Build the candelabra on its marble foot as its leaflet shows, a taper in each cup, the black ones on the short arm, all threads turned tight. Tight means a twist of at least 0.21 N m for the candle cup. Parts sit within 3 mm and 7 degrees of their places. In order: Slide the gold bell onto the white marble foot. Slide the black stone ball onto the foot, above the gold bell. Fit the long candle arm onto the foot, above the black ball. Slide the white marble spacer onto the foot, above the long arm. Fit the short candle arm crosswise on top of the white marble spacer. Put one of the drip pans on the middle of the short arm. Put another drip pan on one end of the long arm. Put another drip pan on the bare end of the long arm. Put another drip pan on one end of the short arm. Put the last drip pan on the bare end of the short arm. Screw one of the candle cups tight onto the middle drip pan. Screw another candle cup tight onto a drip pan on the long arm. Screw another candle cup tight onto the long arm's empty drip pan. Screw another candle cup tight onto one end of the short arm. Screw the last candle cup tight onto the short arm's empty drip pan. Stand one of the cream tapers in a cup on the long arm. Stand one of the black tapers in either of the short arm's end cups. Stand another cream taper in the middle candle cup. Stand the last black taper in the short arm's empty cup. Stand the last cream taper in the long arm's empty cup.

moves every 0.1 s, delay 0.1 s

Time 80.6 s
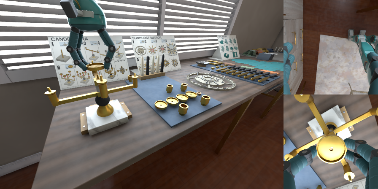C530 R468521328500600493400500495043t500470645i512530646m488530646e542469327 L389470185499600501583500556126t500575645i512426647m488426647e421432120 E466530

R501506498499500500500
R500508500
R500509500
R500509500
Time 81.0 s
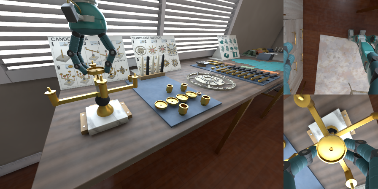C530 R469524327500600491400500495043t500470645i512530646m488530646e542471326 L389470185499600501583500556126t500575645i512426647m488426647e421432120 E466530

R500509500
R500510500
hold
R500502500
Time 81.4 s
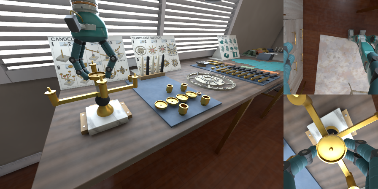C530 R469528327501600491400500495043t500470645i512530646m488530646e542473326 L389470185499600501583500556126t500575645i512426647m488426647e421432120 E466530

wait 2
Rt500511497i500491498m500491498
Rt500501500i500499500m500499500
Rt500499500i500501500m500501500
Rt500498500i500503500m500503500
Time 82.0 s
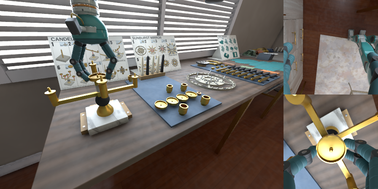C530 R469528327501600491400500495044t500469645i512530647m488530647e542474326 L389470185499600501583500556126t500575645i512426647m488426647e421432120 E466530

Rt500497500i500504500m500504500
Rt500493500i500507500m500507500
hold
Rt500496500
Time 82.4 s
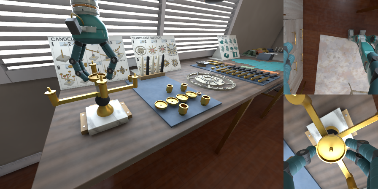C530 R469528327501600491400500495052t500465645i512534647m488534647e542474326 L389470185499600501583500556126t500575645i512426647m488426647e421432120 E466530

hold
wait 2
R500498500
R500493500
R500486500
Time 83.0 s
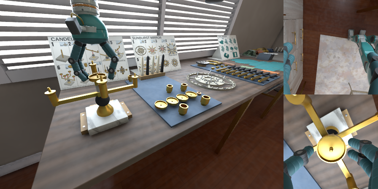C530 R469528327501600491400500495060t500461645i512538647m488538647e542474326 L389470185499600501583500556126t500575645i512426647m488426647e421432120 E466530

R506484506500503500500
R518486518501507500500
R529491530501509500500e528490505
R536497536501510500500
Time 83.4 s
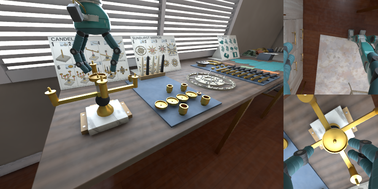C530 R472522331500600492400500500060t500461645i512538647m488538647e546471327 L389470185499600501583500556126t500575645i512426647m488426647e421432120 E466530

R541503536501511500500
R544508532502512500500
R547514525502512500500
R548520516501511499500
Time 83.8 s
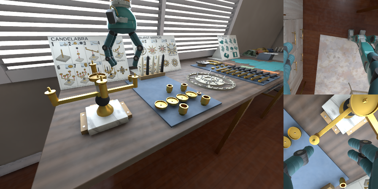C530 R489523346499600494401500517060t500461645i512538647m488538647e561469328 L389470185499600501583500556126t500575645i512426647m488426647e421432120 E466530

R549525509501511499500
R548527505501511499500e543501490
R548528503501511499500e541499488
R548528502501511500500e540499487
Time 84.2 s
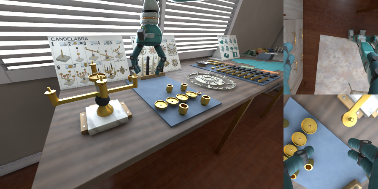C530 R511533351499600496406500533060t500461645i512538647m488538647e580471326 L389470185499600501583500556126t500575645i512426647m488426647e421432120 E466530

R548530502501510500500e537499486
R548529502502510499500
R547526502502511499500
R546527502501511499500
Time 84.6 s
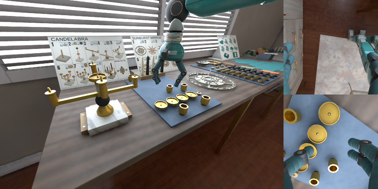C530 R532545352499600499412500547060t500461645i512538647m488538647e597470320 L389470185499600501583500556126t500575645i512426647m488426647e421432120 E466530

R537522502501508500500
R526516501500505500500
R515509501500503500500
hold
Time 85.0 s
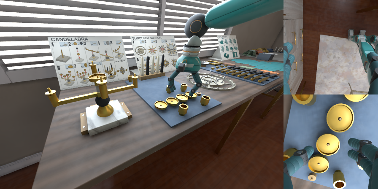C530 R548555352500600500419500558060t500461645i512538647m488538647e606469314 L389471185499600501583500556126t500575645i512426647m488426647e421433120 E466530

R501500500
hold
hold
R500507500
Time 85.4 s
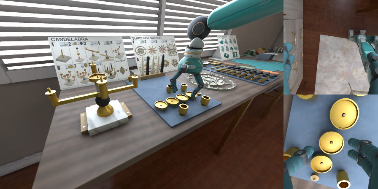C530 R549556352500600500419500559060t500461645i512538647m488538647e606469314 L389471185499600501583500556126t500575645i512426647m488426647e421433120 E466530

R500514499500501499500
R501517499
R500514500
R500509500
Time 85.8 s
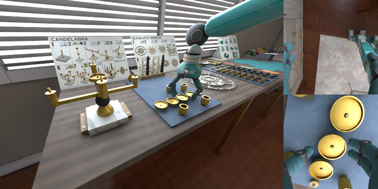C530 R550561352500600500420500560060t500461645i512538647m488538647e606472314 L389471185499600501583500556126t500575645i512426647m488426647e421433120 E466530

hold
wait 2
Rt500508500i500492500m500492500
Rt500512500i500488500m500488500
Rt500512500i500488500m500488500
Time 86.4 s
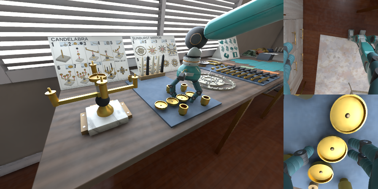C530 R550563352500600500420500560058t500462645i512537647m488537647e605473315 L389471185499600501583500556126t500575645i512426647m488426647e421433120 E466530

Rt500501500i500499500m500499500
Rt500508498i500494498m500494498
Rt500516495i500487497m500488497
Rt500521493i500483495m500484495
Ri500484496
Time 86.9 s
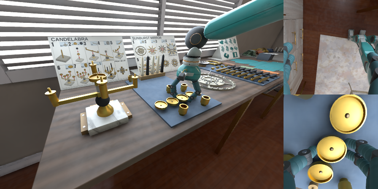C530 R550563352500600500420500560045t500469645i512531647m488531647e605473315 L389471185499600501583500556126t500575645i512426647m488426647e421433120 E466530

R501496500t500521493i500482495m500482495
R501490500i500482496m500482496
R501478501500498500500t500521494
R500465501500496500500
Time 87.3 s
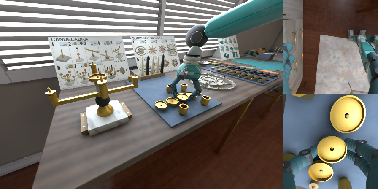C530 R550561352500600500420500560043t500470645i512530646m488531646e606472314 L389471185499600501583500556126t500575645i512426647m488426647e421433120 E466530

R498454500500494500500
R497448499500492500500
R491449497500491500500
R480453494500490500500
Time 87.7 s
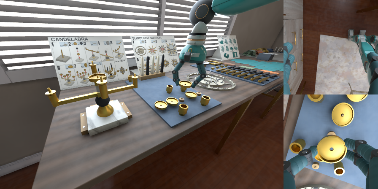C530 R549542352500600500415500552043t500470645i512530646m488530646e608463312 L389471185499600501583500556126t500575645i512426647m488426647e421433120 E466530

R467464490500490500500e485495510
R456477487499491500500e475504517
R450487485499492500500e469511520
R448492485500492500500e464513520
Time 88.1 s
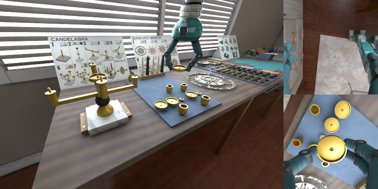C530 R536526348500600500408500540043t500470645i512530646m488530646e602461316 L389471185499600501583500556126t500575645i512426647m488426647e420433120 E466530

R448494484500492500500
R448495484500492500500
R448496484500492500500
R447495484500492500500
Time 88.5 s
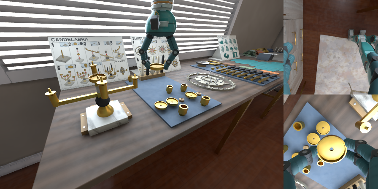C530 R513524341500600500404500528043t500470645i512530646m488530646e585466324 L389471185499600501583500556126t500575645i512426647m488426647e420433120 E466530

R447495484500492501500
R448495483500492501500
R448495484501492500500e449500503
R448495484501493500500e449497500
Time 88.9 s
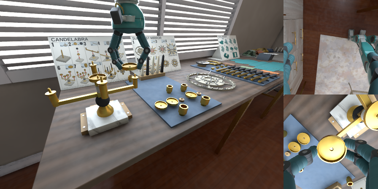C530 R490522334500600500401500516043t500470645i512530646m488530646e564470328 L389471185499600501583500556126t500575645i512426647m488426647e420433120 E466530

R448494484500492501500
R448494484500492501500
R448494484500492500500
R448495484500492500500
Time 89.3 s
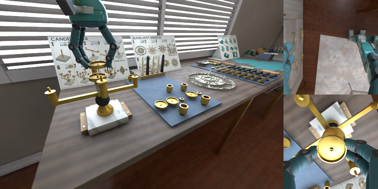C530 R467519327500600500400500505043t500470645i512530646m488530646e541468326 L389470185499600501583500556126t500575645i512426647m488426647e421432120 E466530

R449498484501492501500
R453504485501492501500
R464509489500493501500
R479513494500496501500
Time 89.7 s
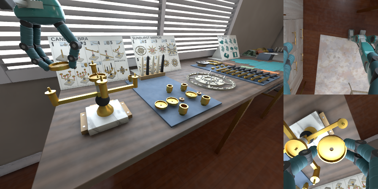C530 R445518321500600500400500493043t500470645i512530646m488530646e519468318 L389470185499600501583500556126t500575645i512426647m488426647e421432120 E466530

R491511498501498501500
R498506499
R500501500
R500500500500500500500
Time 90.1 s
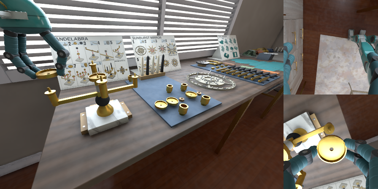C530 R439522319499600500401499488043t500470645i512530646m488530646e514469314 L389470185499600501583500556126t500575645i512426647m488426647e421432120 E466530

R500500500
R501501497499500500500
R503503492497500500500
R503505489496500500500
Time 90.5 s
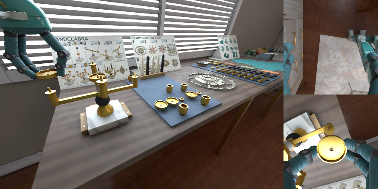C530 R440523318499600500401499488043t500470645i512530646m488530646e514470314 L389470185499600501583500556126t500575645i512426647m488426647e421432120 E466530

R503505488496500500500e503502501
R502505490496500500500
R502505493
R501507496498500500500
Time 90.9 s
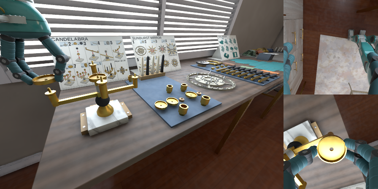C530 R441525314499600494401499488043t500470645i512530646m488530646e515471315 L389470185499600501583500556126t500575645i512426647m488426647e421433120 E466530

R500507499
R500508500
R500509500
R500509500
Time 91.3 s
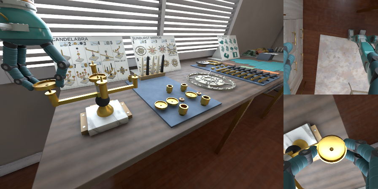C530 R441528312499600493401498488043t500470645i512530646m488530646e516474315 L389471185499600501583500556126t500575645i512426647m488426647e421433120 E466530

R500510500
R500508500
hold
hold
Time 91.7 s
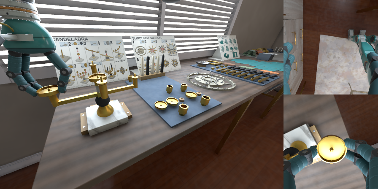C530 R441532312499600493401498488043t500470645i512530646m488530646e516476315 L389471185499600501583500556126t500575645i512426647m488426647e421433120 E466530

hold
Rt500511497i500491498m500491498
Rt500501500i500499500m500499500
Rt500499500i500501500m500501500
Rt500498500i500503500m500503500
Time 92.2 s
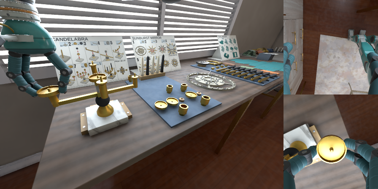C530 R441532312499600493401498488045t500469645i512531647m488531647e516476315 L389471185499600501583500556126t500575645i512426647m488426647e421433120 E466530

Rt500497500i500504500m500504500
Rt500493500i500507500m500507500
Rt500493500m500505500
Rt500495500i500504500
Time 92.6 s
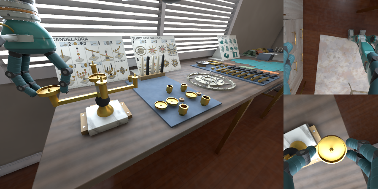C530 R441532312499600493401498488055t500464645i512536647m488536647e516476315 L389471185499600501583500556126t500575645i512426647m488426647e421433120 E466530

hold
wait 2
R500498500
R500493500
R500487500
